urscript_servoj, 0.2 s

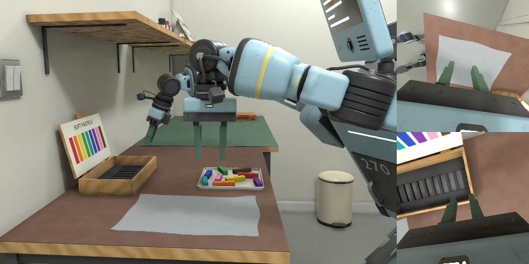R joints -13 130 34 65 111 -63 28, 650 -559 913, 34 -17 -93, -43 -90 1, 28. L joints 141 -5 -83 42 96 -105 -68, 623 -6 974, 1 -1 -100, 90 -44 1, 40. Torso joints 267. Base. Camera 905 746 1152, -32 -93 -16, -95 32 -2
servoj([-0.2308, 2.2624, 0.5864, 1.1330, 1.9459, -1.0926, 0.4884]) # right
rq_move(190) # right
servoj([2.4695, -0.0839, -1.4401, 0.7273, 1.6772, -1.8384, -1.1859]) # left
rq_move(161) # left
set_torso([0.267])
set_base([0.000, 0.000, 0.0000])

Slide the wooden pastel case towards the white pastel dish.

servoj([-0.2295, 2.2578, 0.5864, 1.1339, 1.9460, -1.0912, 0.4853]) # right
servoj([2.4709, -0.0878, -1.4408, 0.7260, 1.6769, -1.8396, -1.1839]) # left
set_base([0.005, 0.010, 0.0161])
